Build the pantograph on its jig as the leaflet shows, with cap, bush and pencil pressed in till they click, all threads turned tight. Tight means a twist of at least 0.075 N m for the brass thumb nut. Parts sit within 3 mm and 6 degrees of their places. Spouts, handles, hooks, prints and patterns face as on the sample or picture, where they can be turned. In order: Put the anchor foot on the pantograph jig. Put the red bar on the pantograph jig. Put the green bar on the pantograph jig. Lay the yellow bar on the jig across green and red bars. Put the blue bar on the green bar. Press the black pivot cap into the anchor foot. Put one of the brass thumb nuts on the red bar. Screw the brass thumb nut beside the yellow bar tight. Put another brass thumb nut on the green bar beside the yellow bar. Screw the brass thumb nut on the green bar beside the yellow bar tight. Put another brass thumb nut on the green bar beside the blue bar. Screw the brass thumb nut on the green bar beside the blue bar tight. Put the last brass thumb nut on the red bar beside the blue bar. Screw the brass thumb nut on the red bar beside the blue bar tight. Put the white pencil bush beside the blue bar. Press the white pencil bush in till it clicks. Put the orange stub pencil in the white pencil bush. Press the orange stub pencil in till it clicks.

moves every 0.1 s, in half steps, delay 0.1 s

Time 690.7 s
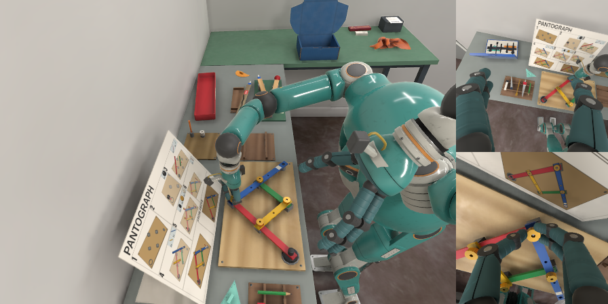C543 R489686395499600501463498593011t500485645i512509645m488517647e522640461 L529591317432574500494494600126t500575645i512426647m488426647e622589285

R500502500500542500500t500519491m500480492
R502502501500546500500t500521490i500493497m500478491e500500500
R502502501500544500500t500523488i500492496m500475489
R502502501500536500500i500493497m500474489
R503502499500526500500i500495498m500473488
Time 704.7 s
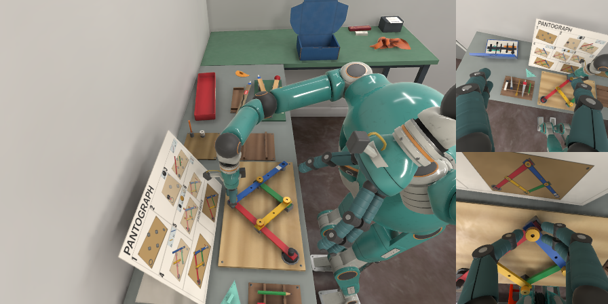C543 R489685396499600502481498598028t500477645i512523647m488523647e522640461 L529591317432574500494494600126t500575645i512426647m488426647e622589285

R503502499500460500500t500505500i500495500
R501500498500480500500t500505500i500495500m500494500
R500500500t500505500i500495500m500494500
R500500500500502500500t500500499i500495500m500494500
R499502502500516500500t500499500i500495500m500499500
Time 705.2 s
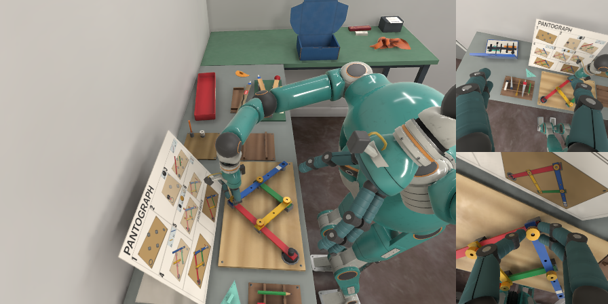C543 R490686395499600502463498593018t500481646i512516647m488517648e522639461 L529591317432574500494494600126t500575645i512426647m488426647e622589285

R500504500500530500500i500495500m500500499
R500504500500542500500i500494500
R498502499500548500500t500505498i500497498m500494498
R498500499500542500500t500515494i500490495m500486495
R501500498500534500500t500523489i500484492m500479492
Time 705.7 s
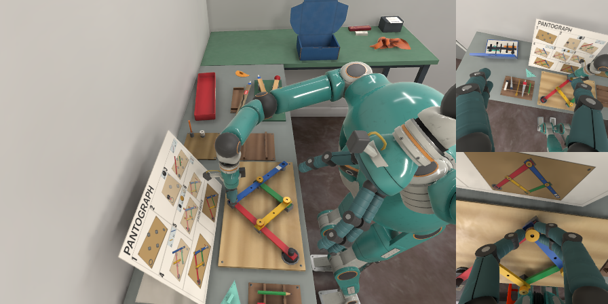C543 R489686396500600502498498600014t500482645i512511646m488517647e522641461 L529591317432574500494494600126t500575645i512426647m488426647e622589285

R501500498500524500500m500479492
R500498500500514500500t500517493i500488495m500482493
Rt500519491i500487494m500481492
Rt500521490i500485493m500479491
R498500499499502502500t500522489m500478490
hold
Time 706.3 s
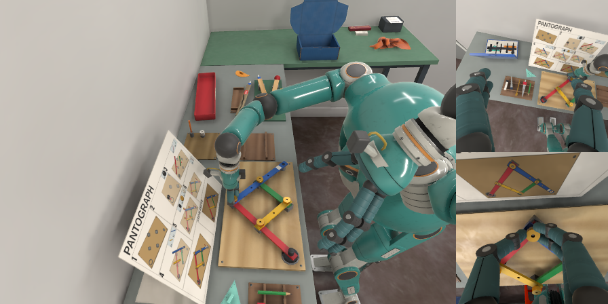C543 R490686396500600502509498600012t500484644i512510645m488516647e522642461 L529591317432574500494494600126t500575645i512426647m488426647e622589285

Ri500485493
Rt500517493i500488495m500483494
Rt500506498i500496498m500494498
Rt500499500i500501500m500501500
Rt500498500i500502500m500502500
Rt500497500i500503500m500503500
Rt500496500i500504500m500503500
Rt500495500i500510500m500504499
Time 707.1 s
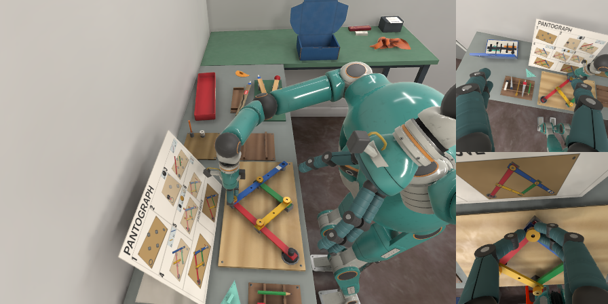C543 R489686396499600501510499599019t500480645i512513646m488520647e522642461 L529591317432574500494494600126t500575645i512426647m488426647e622589285

Rt500498500i500510500m500502499
Ri500507501m500501500
hold
hold
Rt500499500
Ri500499500
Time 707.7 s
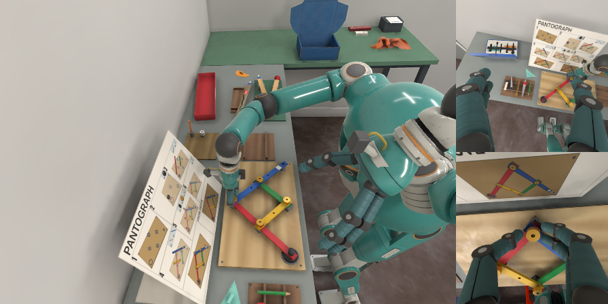C543 R489686396499600501510499599029t500476645i512522647m488522647e522642461 L529591317432574500494494600126t500575645i512426647m488426647e622589285

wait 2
R500490500t500501500i500499499m500498499
R501478503500498500500t500505499i500495499m500495499
R498456511500492500500t500501500i500498500m500498500e495470508
R492440523500484500500t500506499i500495499m500495499
R482444553500464500500t500498501i500502501m500502501e490454544
R474462583500442500500t500498501e492448578
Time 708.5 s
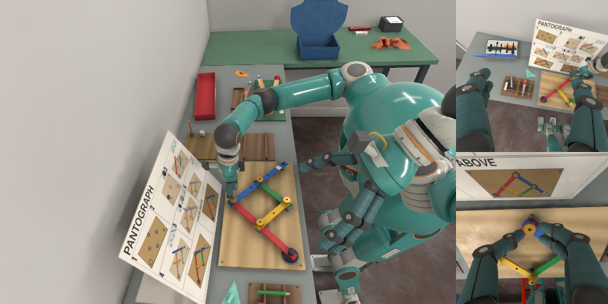C543 R488676399499600501501499600020t500481644i512518646m488518646e521634466 L529591317432574500494494600126t500575645i512426647m488426647e622589285

R466480607500428500500e498456597
R464494617500420500500m500502500e506478597
R461500621500416500500i500501500e512494594
R461502621500416500500e516498585
R460500620500414500500e521496578
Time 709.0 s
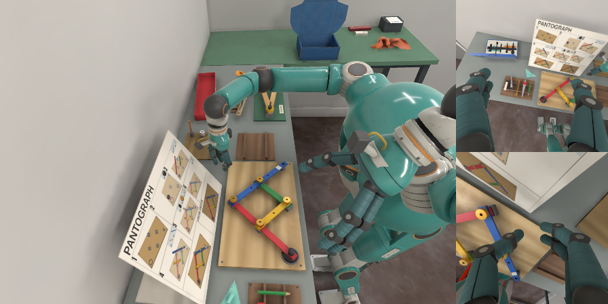C543 R479672429499600501436499577026t500478645i512521647m488521647e523628491 L529591317432574501494494600126t500575645i512426647m488426647e622589285

R460500620500414500500e523494570
R461502618500416500500
R460500620500414500500
R461502621500414500500
R460500620499414502500
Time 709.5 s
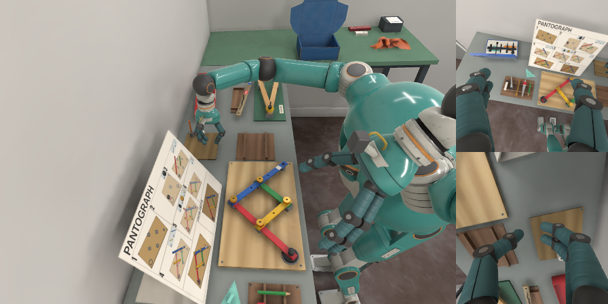C543 R469672462500600500400500509026t500478645i512521647m488522647e529627507 L529591317432574500494494600126t500575645i512426647m488426647e622589285

R461504618499416502500
R463508612502420501500
R468516592502432501500
R477524568502450501500
R488522537502472501500
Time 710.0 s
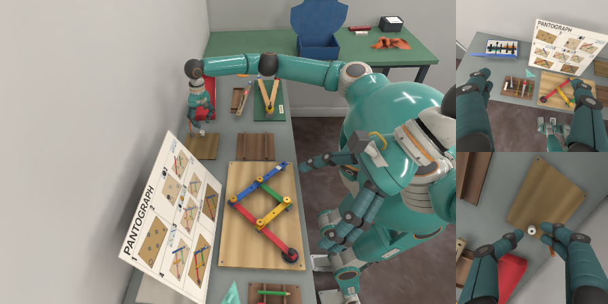C543 R460675491501600499418500443026t500478645i512521647m488522647e531627511 L529591317432574500494494600126t500575645i512426647m488426647e622589285

R496512514502488501500
R499506502
hold
hold
hold
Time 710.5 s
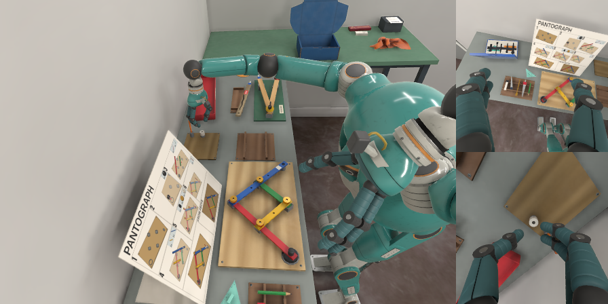C543 R459677494500600500423500436026t500478645i512521647m488522647e531628511 L529591317432574500494494600126t500575645i512426647m488426647e622589285

hold
R498504499500490500500
R498512499499482502500e501498503
R498528499499482502500
R500540500500486500500
R501548498
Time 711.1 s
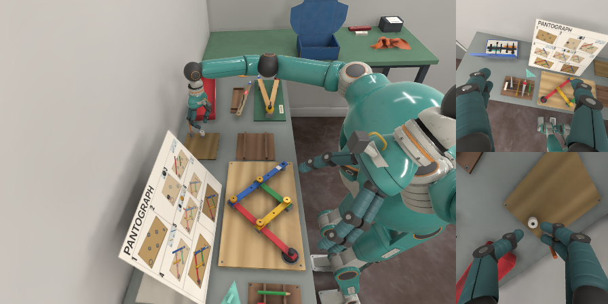C543 R458681494500600500430500428026t500478645i512521647m488522647e531629511 L529591317432574500494494600126t500575645i512426647m488426647e622589285

R500544500
R500532500
R500518500
hold
hold
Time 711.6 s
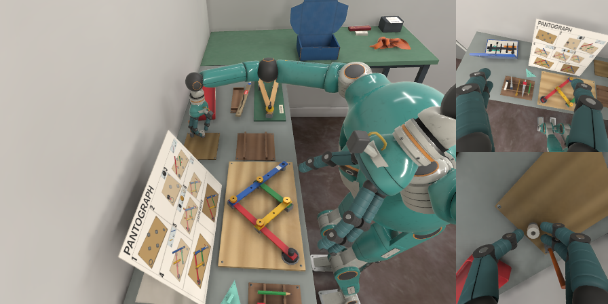C543 R458690494500600500432500427026t500478645i512521647m488522647e531633511 L529591317432574500494494600126t500575645i512426647m488426647e622589285

R500500500t500504500i500495500m500496500
Rt500505500m500495500
Rt500505500i500494500m500495500
Rt500505500i500494500m500495500
Rt500505500i500494500m500495500
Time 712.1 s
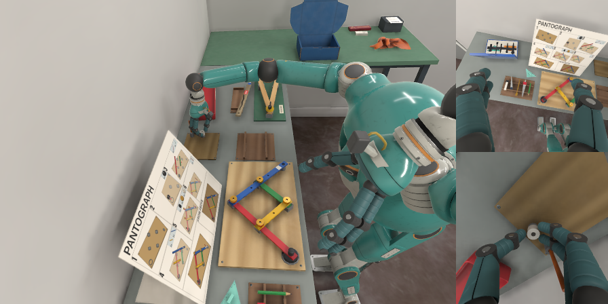C543 R458690494500600500432500427016t500483645i512516647m488517647e531633511 L529591317432574500494494600126t500575645i512426647m488426647e622589285

Rt500505500i500494500m500495500
Rt500503499i500497499m500498499
Rt500508496i500494497m500494497
Rt500514493i500490495m500490495
Rt500515493i500489495m500488495
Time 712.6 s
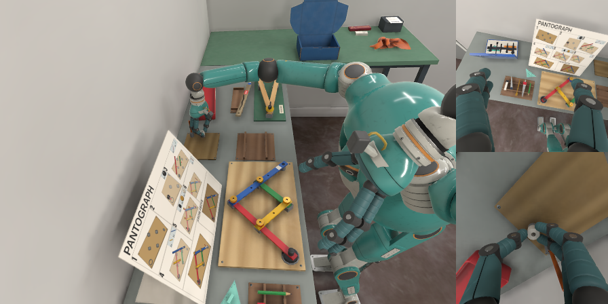C543 R458690494500600500432500427010t500486645i512512647m488514646e531633511 L529591317432574500494494600126t500575645i512426647m488426647e622589285

hold
hold
R498492499
R501480498500498500500
R508456496500496500500
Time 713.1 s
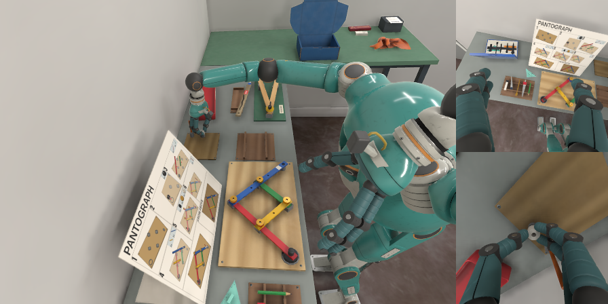C543 R458688494500600500432500427009t500487645i512512646m488514646e531632511 L529591317432574500494494600126t500575645i512426647m488426647e622589285

R519438489500494500500
R543428471500488500500
R567432453500480500500
R586452442500472500500e531476544
R598474435499470497500e530484539
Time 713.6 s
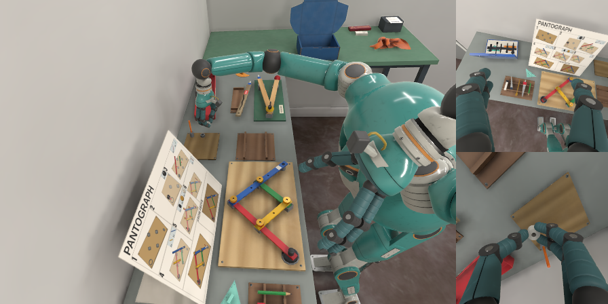C543 R472672484499600500444500417009t500487645i512512646m488514646e537625520 L529591317432574500494494600126t500575645i512426647m488426647e622589285

R603490431499468497500e524494530
R602498428499468497500e517500521
R602502428498468499500e513500516
R602502428498468499500
R604502429499468497500
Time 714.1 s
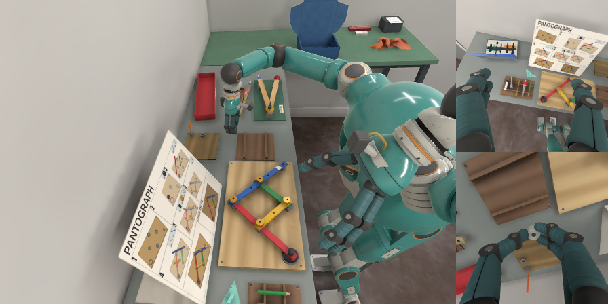C543 R499671465499600500470500405009t500487645i512512646m488514646e541624526 L529591317432574500494494600126t500575645i512426647m488426647e622589285

R601500430501470498500
R599500429500470500500
R599502429498468499500
R600506432499468497500
R593510434499470497500
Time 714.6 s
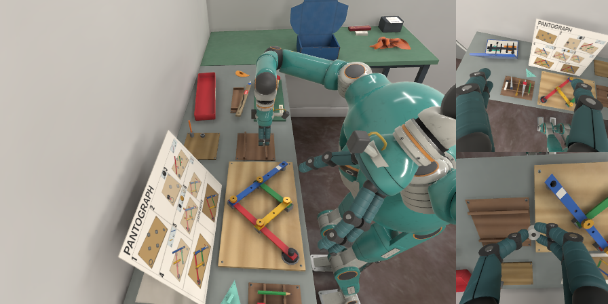C543 R526671446499600500499500400009t500487645i512512646m488514646e535626518 L529591317432574500494494600126t500575645i512426647m488426647e622589285

R575516448499476497500
R553522463498484499500
R529520478498492499500
R513514492
hold
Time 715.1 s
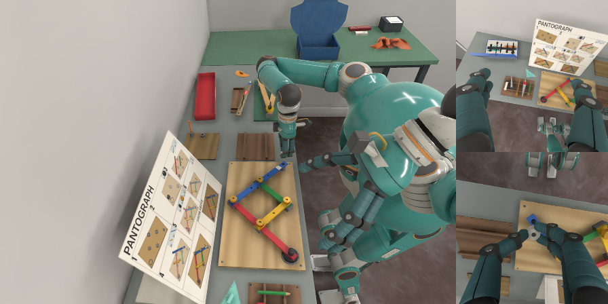C543 R538676437500600500512500401009t500487645i512512646m488514646e530630510 L529591317432574500494494600126t500575645i512426647m488426647e622589285

hold
hold
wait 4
R500504500498500503500
R500508500494500506500
R502518501490500508500e512506522
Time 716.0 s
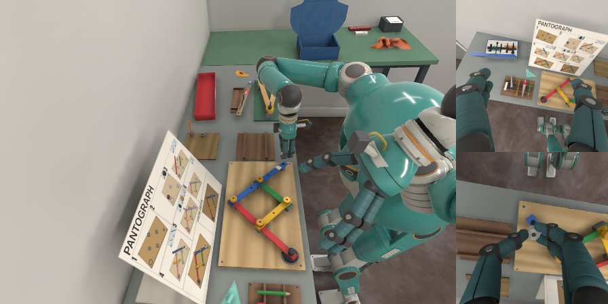C543 R538677437498600498512498401009t500487645i512512646m488514646e531630511 L529591317432574500494494600126t500575645i512426647m488426647e622589285

R502528501488500511500
R502532501492500509500
R502528501494500506500
R502518501493500507500
R503508499493498510500e511556505
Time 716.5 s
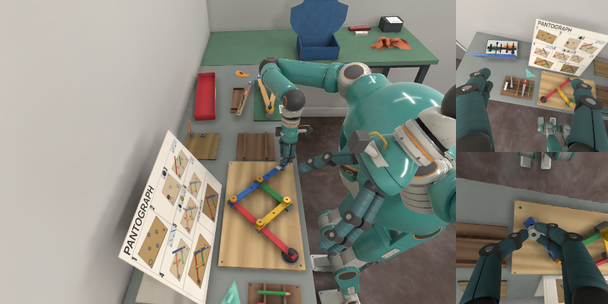C543 R538684437490599490513491401009t500487645i512512646m488514646e534634516 L529591317432574500494494600126t500575645i512426647m488426647e622589285

R502502501495500508500e516616487
R499504504496502502500e516602487
R498504503e509556489
R500502500e509562475
R503502502e516582465
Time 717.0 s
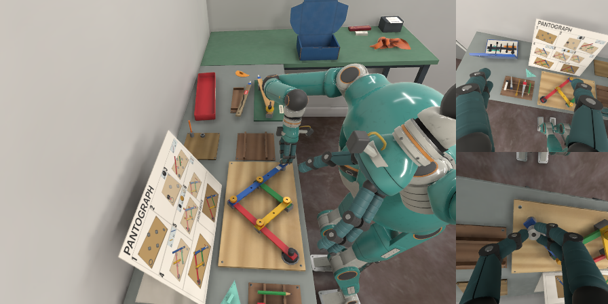C543 R538684437487598487513489401009t500487645i512512646m488514646e538657513 L529591317432574500494494600126t500575645i512426647m488426647e622589285

R502502504503500499500e511552476
R501502503505500496500e497502491
R497500498510500488500e481470492
R496502495517500482500e472458484
R493504493518500480500e472456481
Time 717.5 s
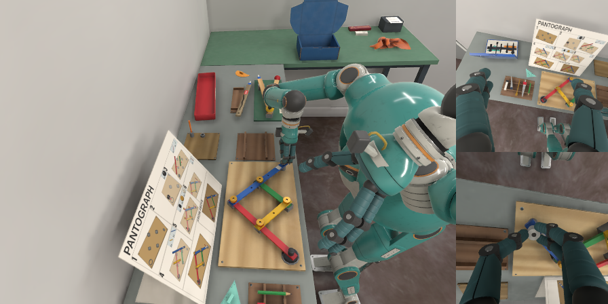C543 R539685437495600494512495401009t500487645i512512646m488514646e536658508 L529591317432574500494494600126t500575645i512426647m488426647e622589285

R494504494514500483500e477462487
R497504498507500490500e488472497
R498506499502500497500
Re499492504
hold
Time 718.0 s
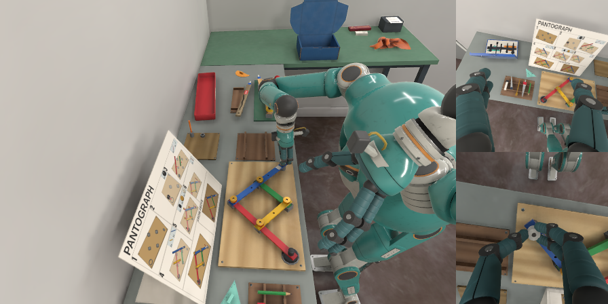C543 R538685437503600501512501401009t500487644i512512646m488514646e532651507 L529591317432574500494494600126t500575645i512426647m488426647e622589285

hold
R500504500
R498494499e497480505
R498480499e492458509
R500470500e490446508
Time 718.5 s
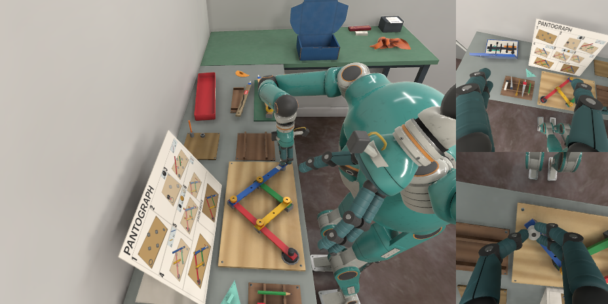C543 R538683436503600501512501401009t500487644i512512646m488514646e531646507 L529591317432574500494494600126t500575645i512426647m488426647e622589285

R500466500e491444506
R498468499e492450504
R498474499e496462502
R500486500
hold
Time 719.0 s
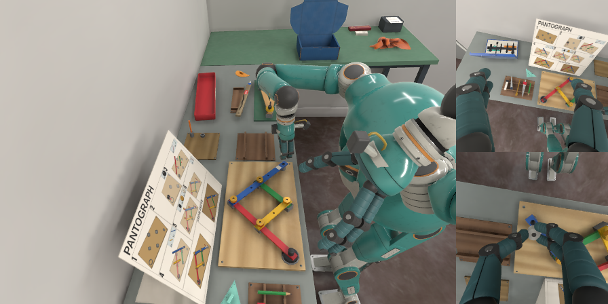C543 R538676436503600501512500401009t500487644i512512646m488514646e530635508 L529591317432574500494494600126t500575645i512426647m488426647e622589285

hold
R500500500
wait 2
R500504500496500502500e503494507
R502508501494500506500e508492517
R503518502487500508500e517504525
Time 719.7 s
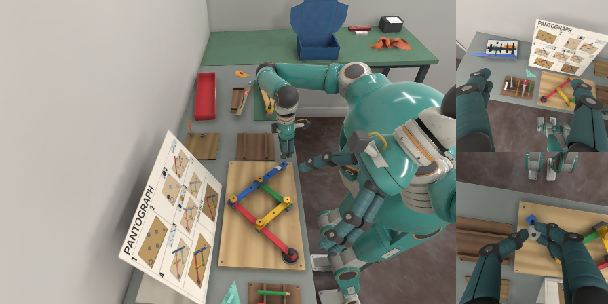C543 R538677436502600499512499401009t500487644i512512646m488514646e530635510 L529591317432574500494494600126t500575645i512426647m488426647e622589285

R503528502483500511500
R503534502488500507500
R502528501494500506500
R502518501494500506500
R502506501493500507500
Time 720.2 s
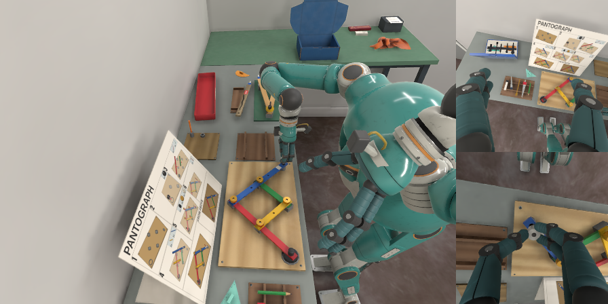C543 R538684437495599490512491401009t500487644i512512646m488514646e535639516 L529591317432574500494494600126t500575645i512426647m488426647e622589285

R503502495493494510500e509568489
R502500494492494512500e524660456
R498504506493504507500e541676448
R497506512496508502500e534600470
Re514532490
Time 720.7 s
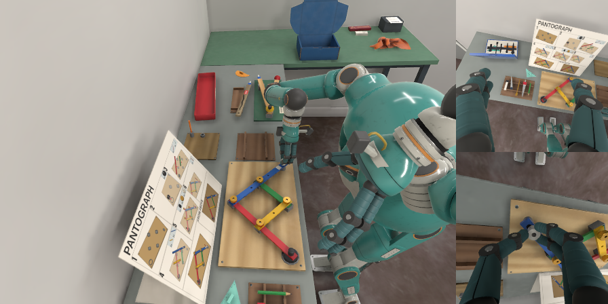C543 R538684437488598483514485402009t500487644i512512646m488514646e542668510 L529591317432574500494494600126t500575645i512426647m488426647e622589285

R501502503
R502502501
R503502502503500499500t500512495i500489495m500488495
R503502502506500494500e489488495
R499502497512500486500e476472489
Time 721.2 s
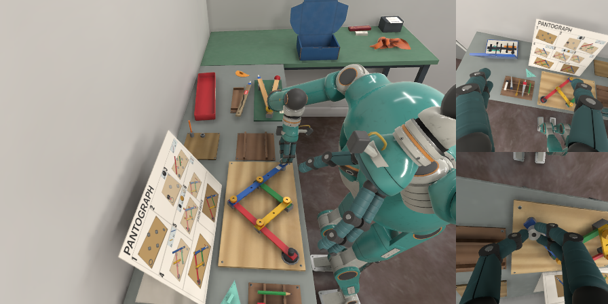C543 R539685437488598485513486402009t500487645i512512646m488514646e541667509 L529591317432574500494494600126t500575645i512426647m488426647e622589285

R494502494516500479500e468462484
R493504493518500480500e469458485
R494504494513500484500e478464490
R497506498e490474501
R500508500502500497500e496486507
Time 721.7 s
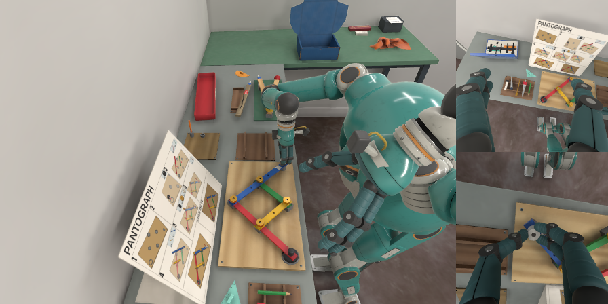C543 R538685437503600497512496401009t500487645i512511646m488513646e535658507 L529591317432574500494494600126t500575645i512426647m488426647e622589285

hold
hold
hold
hold
R500494500e497482505
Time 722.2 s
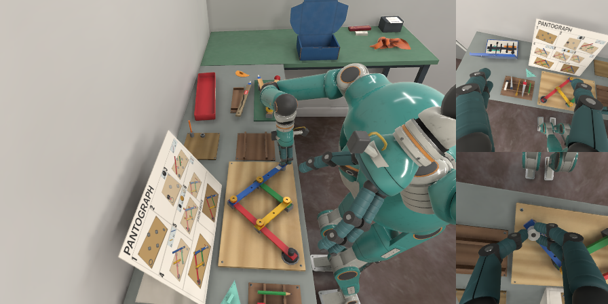C543 R538685437503600497512497401008t500486645i512511646m488513645e534657507 L529591317432574500494494600126t500575645i512426647m488426647e622589285

R500480500e491460511
R500470500e488446511
R500466500e487444508
R500468500e489452505
R500474500e492462504
